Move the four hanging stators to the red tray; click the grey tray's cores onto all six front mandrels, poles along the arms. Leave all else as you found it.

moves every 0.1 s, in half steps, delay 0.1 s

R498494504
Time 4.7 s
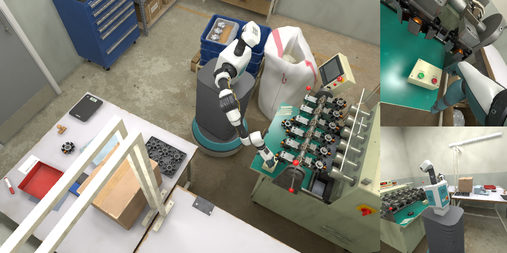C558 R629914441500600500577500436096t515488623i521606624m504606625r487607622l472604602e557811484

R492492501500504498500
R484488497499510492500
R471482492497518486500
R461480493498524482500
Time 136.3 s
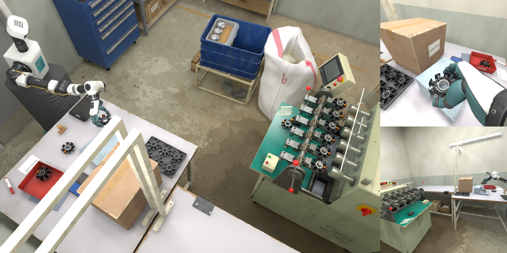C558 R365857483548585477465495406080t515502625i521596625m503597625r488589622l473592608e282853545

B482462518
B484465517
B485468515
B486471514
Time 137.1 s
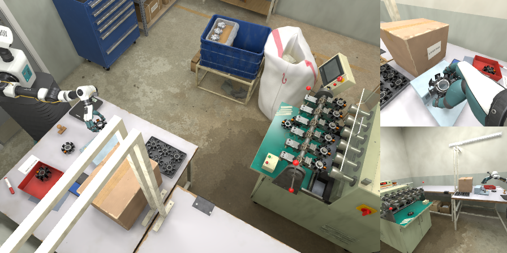C558 R359857475550585481473495404080t515502625i521596625m504597625r488589622l473592608e271853530

B494487507
B495491505
B497494503
B498496501
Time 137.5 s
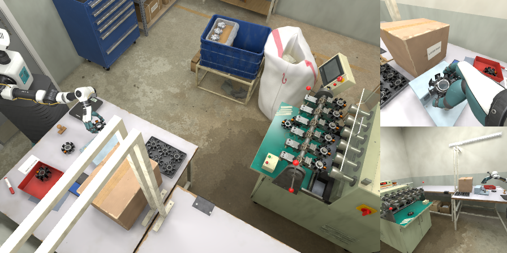C558 R358857474550585482475495403080t515502625i521596625m504597625r488589622l473592608e270853527

hold
hold
hold
R485486489500502500500
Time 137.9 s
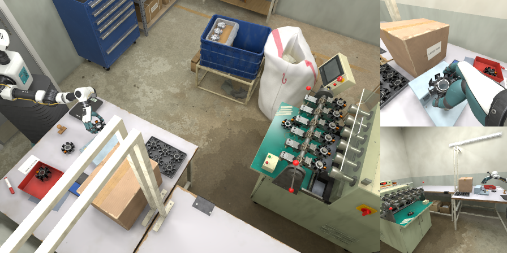C558 R358857474550585482475495403080t515502625i521596625m504597625r488589622l473592608e269853527

R473478470500506500500
R457466447500508498500
R446460434498510498500
R440454425498512500500
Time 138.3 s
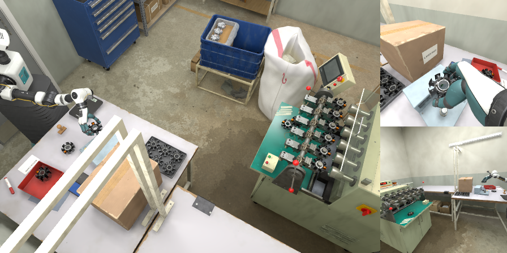C558 R351853464550584480470495405080t515502625i521596625m504597625r488589622l473592608e268855521

R439452423498514500500
R439450423500514498500
R439454423500514498500
R435462423498514500500
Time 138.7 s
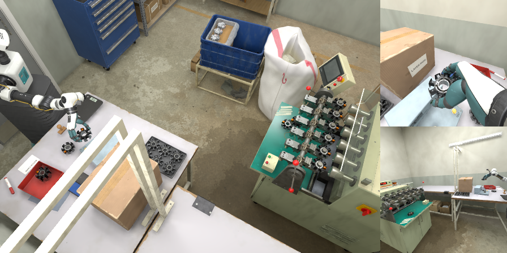C558 R339844448548584475461495408080t515502625i521596625m504597625r488589622l473592608e267853512

R433472423498514500500
R427488424498514500500
R426504426498514498500
R424524432498512498500
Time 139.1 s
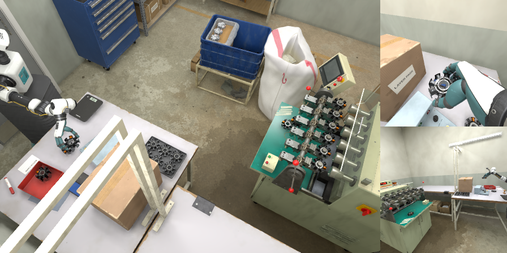C558 R326842432546583469453494412080t515502625i521596625m504597625r488589622l473592608e262855501

R425538440498510498500
R425550446498510500500
R428556450498510500500
R428560450500510500500
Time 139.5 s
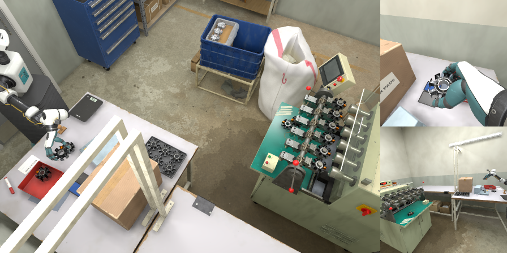C558 R311852420544583465447493416080t515502625i521596625m504597625r488589622l473592608e253868491

R428560452500510498500
R428560452498510498500
R428560452498510500500
R428560452500510500500
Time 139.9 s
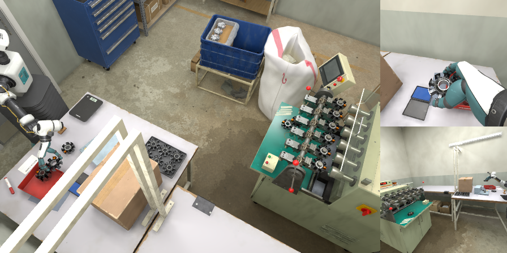C558 R297866409543582462441493419080t515502625i521596625m504597625r488589622l473592608e238879480

R428560452500510500500
R430558452498510498500
R428560450498510500500
R430558452500508500500
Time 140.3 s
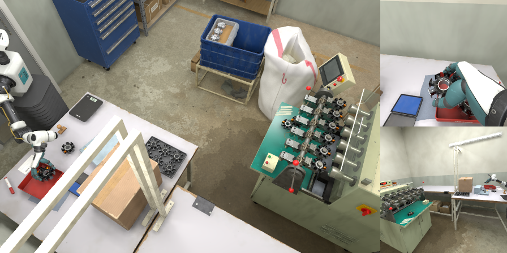C558 R283879398541581458436493424080t515502625i521596625m504597625r488589622l473592608e219884470

R434554455500508500500
R447540466500506498500
R462526477498506500500
R479510490
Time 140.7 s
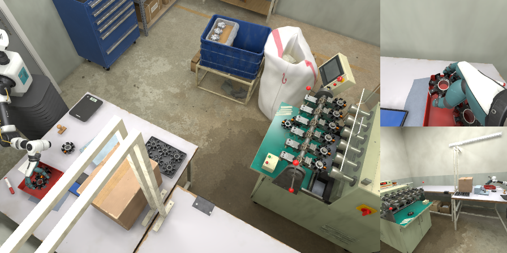C558 R273889390539581456432493427080t515502625i521596625m504597625r488589622l473592608e203881464

hold
hold
hold
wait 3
R500508502502502498500
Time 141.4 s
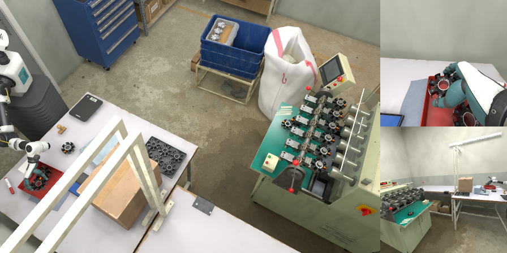C558 R272890390538581456432493427080t515502625i521596625m504597625r488589622l473592608e203881464

R504526500502502496500
R504544500502502496500
R500554500
R498558502
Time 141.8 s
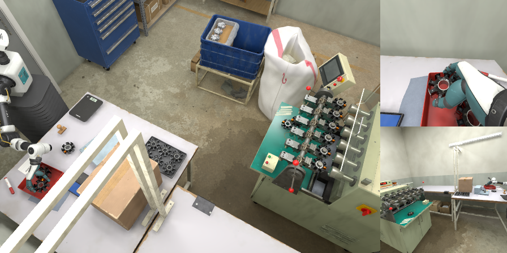C558 R273898389540581456431495428080t515502625i521596625m504597625r488589622l473592608e203885466

R496556504
R496544504
R496532502
R498518502
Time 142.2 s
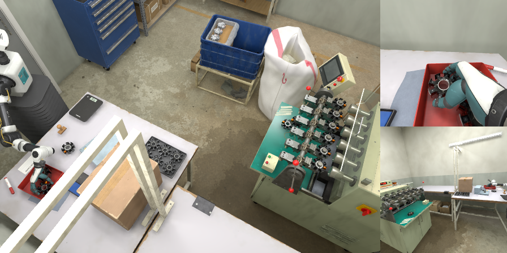C558 R273908389540581456431495428080t515502625i521596625m504597625r488589622l473592608e202889468

R498512502
R498504504
Rt503558486i499462497r499497500
R498500502
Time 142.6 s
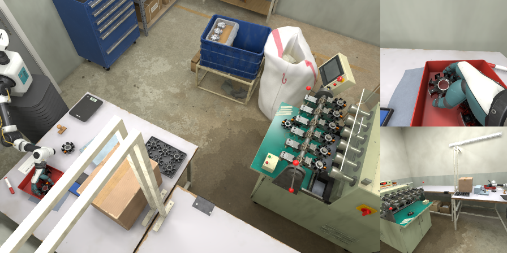C558 R273910390539581456431494428080t515502625i521596625m504597625r488590621l473592608e203890469

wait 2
R498500502t502531498i499481501m501490500r499498500
Rt501500500i500500501m500499500r500499500
Rt500498500i500502500m500502500r500502500l500502500
Rt500496500i500504500m500504500r500505500l500504499
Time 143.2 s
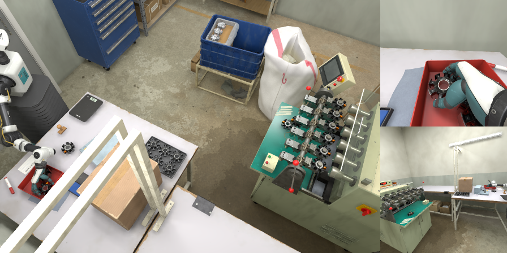C558 R273910390539581456431494428083t514499624i521597625m504598625r489590621l472592608e203890469

Rt500492499i500506500m500508500r499513500l500510495
Rt501492499i500506499r498514500l500509496
Rt501495500i500502500m500501500
Ri500499500r497507500l499503499
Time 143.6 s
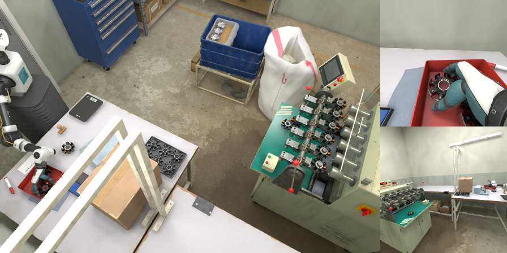C558 R273911390539581456431494428096t515491623i521604625m504605625r489603621l473601604e203890469

Rt500501501
hold
R498488502r498500500
R498474502r498498500
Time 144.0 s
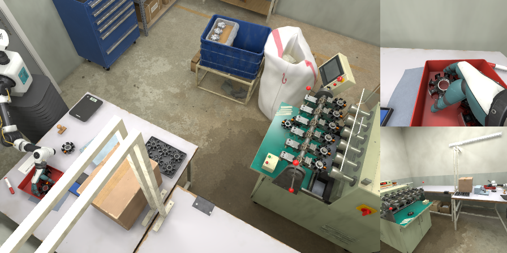C558 R273911390539581456431495428096t515491624i521602625m504603625r487608621l472601604e203890469

R498452500r500497500
R498434502r501496500
R498420504
R499412506
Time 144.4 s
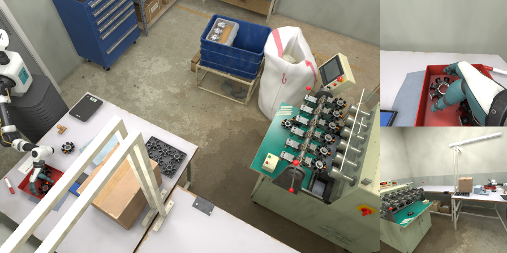C558 R273901389540581456431495428096t515491624i521602625m504603625r487604621l472601604e203885466

R500424522500496500500
R500456552500490500500
R501486580500484500500
R500506596500480500500
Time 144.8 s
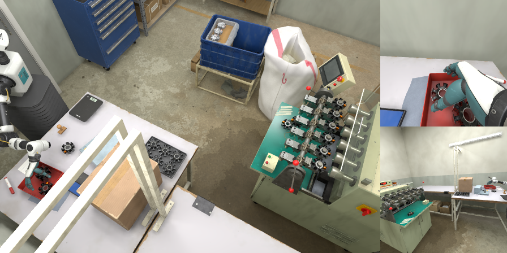C558 R273890396541581458434495425096t515491624i521602625m504603625r487603621l472601604e198881462

R503512602500480500500
R505514602500478500500
R507512602500478500500
R511512601500476500500
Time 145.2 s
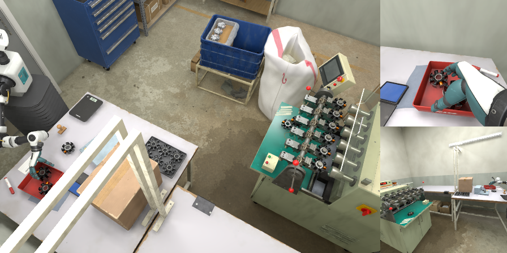C558 R274892416547580464445494416096t515491624i521602625m504603625r487603621l472601604e187879461

R514508599502474500500
R518506601502470500500
R522502600500470500500
R526500598500468500500
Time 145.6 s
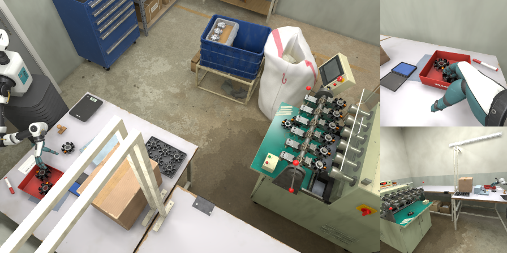C558 R277894436553581473462494408096t515491624i521602625m504603625r487603621l472601604e188891468

R530496596500468500500
R532492596500466500500
R532492594500466500500
R530492594498466500500
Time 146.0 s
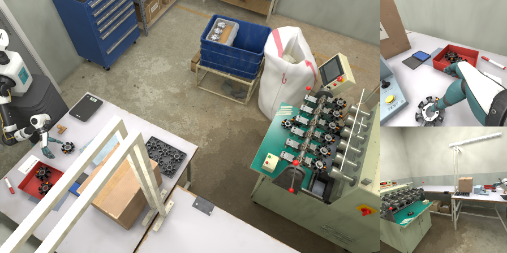C558 R283894455557581485483494402096t515491624i521602625m504603625r487603621l472601604e197907486

R525494580498470500500
R519494559500478500500
R511496535500486500500
R503496516
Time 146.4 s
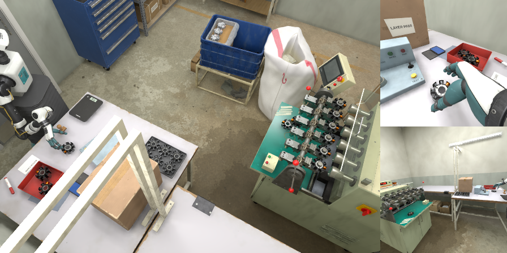C558 R288893469559581496501494400096t515491624i521602625m504603625r487603621l472601604e204914500

hold
hold
hold
hold
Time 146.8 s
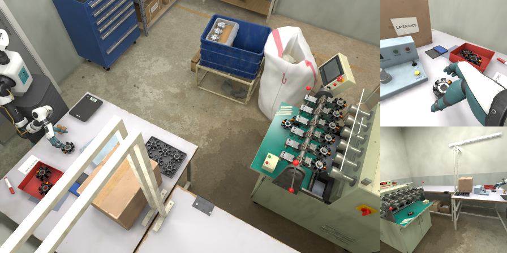C558 R288893470559581496503493400096t515491624i521602625m504603625r487603621l472601604e204914500

B501502499
B503507498
R500496504 B506512496
B508517494
B511522492
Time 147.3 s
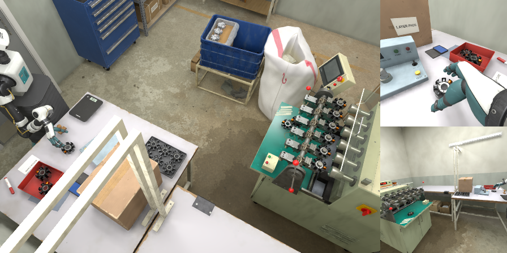C558 R289893472559581496502494400096t515491624i521602625m504603625r487603621l472601604e206915505

B513527490
B515531489
B517536487
B520540486
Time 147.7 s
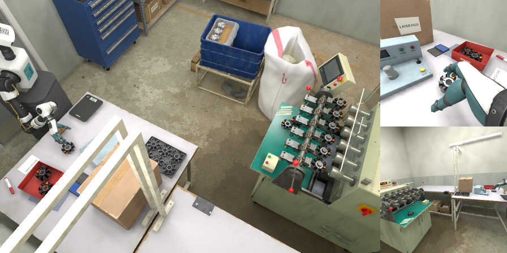C558 R293893480559581494499493400096t515491624i521602625m504603625r487603621l472601604e211915516

B522545484
B524548483
B525551481
B527555480
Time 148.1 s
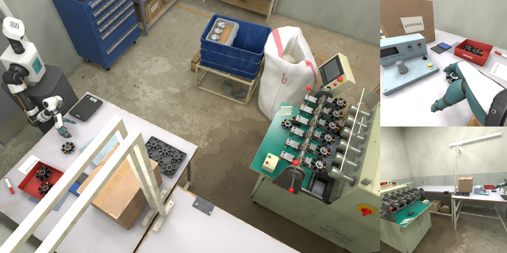C558 R299893492558581492494494400096t515491624i521602625m504603625r487603621l472601604e219915532

B528557480
B531561479
B531562477
B533565476
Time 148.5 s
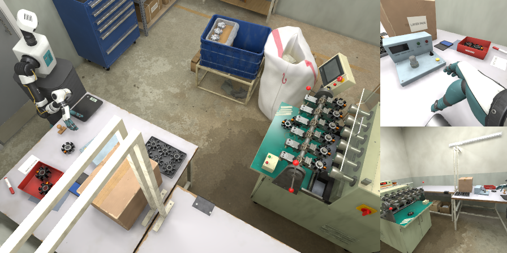C558 R309893508558581488488494401096t515491624i521602625m504603625r487603621l472601604e231915553

B533566476
B535569476
B535570475
B535570474
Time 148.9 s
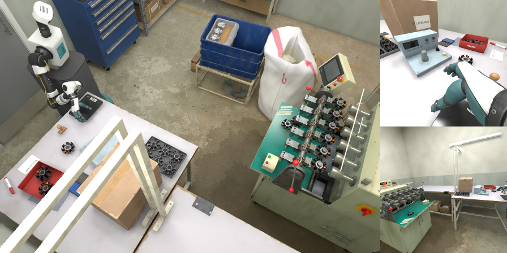C558 R320893525557581484482494402096t515491624i521602625m504603625r487603621l472601604e247915575

B535571474
B536571475
B536570475
B534568475
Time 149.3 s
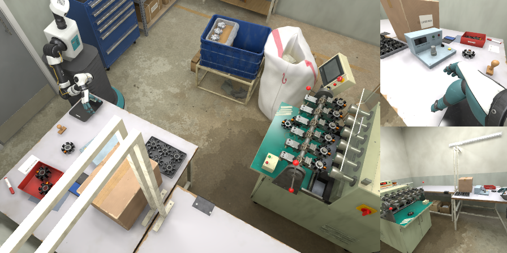C558 R334893542555581480474493404096t515491624i521602625m504603625r487603621l472601604e264915597

B534568475
B533566476
B532565477
B531563478
